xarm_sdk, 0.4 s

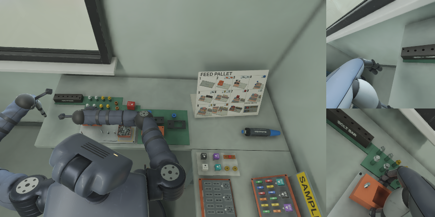R 534 156 41, -1 0 -100, 99 -11 -1, 50, tips 15 13 124, 24 78 125, 6 78 126, -10 43 56, -22 41 51. L 559 400 148, 0 0 -100, -83 -56 0, 86, tips 15 3 124, 24 -97 125, 7 -97 125, -10 -40 66, -22 -39 59. Camera -82 -153 1062, 54 -10 -84, -11 -99 5
right.set_servo_cartesian([534.2, 156.4, 41.3, -179.3, 0.2, 84.0])
right.set_gripper_position(442)
right.move_thumb(15.1, 13.1, 124.5)
right.move_index(23.8, 78.1, 125.4)
right.move_middle(6.1, 78.1, 125.6)
right.move_ring(-10.1, 43.4, 55.8)
right.move_little(-21.9, 41.4, 50.9)
left.set_servo_cartesian([559.4, 400.1, 147.9, 179.9, 0.1, -55.8])
left.set_gripper_position(760)
left.move_thumb(15.1, 3.5, 124.4)
left.move_index(24.3, -97.4, 125.2)
left.move_middle(6.6, -97.4, 125.4)
left.move_ring(-10.0, -40.1, 66.0)
left.move_little(-21.7, -39.1, 59.3)

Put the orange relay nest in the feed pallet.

right.set_servo_cartesian([534.3, 156.9, 37.4, -179.3, 0.1, 84.0])
right.set_gripper_position(357)
right.move_thumb(15.1, 14.2, 124.5)
right.move_index(23.8, 77.1, 125.4)
right.move_middle(6.1, 77.1, 125.6)
right.move_ring(-10.2, 43.7, 55.6)
right.move_little(-21.4, 41.4, 50.8)
left.set_servo_cartesian([559.2, 400.4, 147.7, 179.9, 0.1, -55.8])
left.set_gripper_position(761)
left.move_thumb(15.2, 2.8, 124.4)
left.move_index(24.2, -97.5, 125.2)
left.move_middle(6.5, -97.5, 125.4)
left.move_ring(-10.0, -40.1, 65.9)
left.move_little(-21.5, -39.1, 59.4)
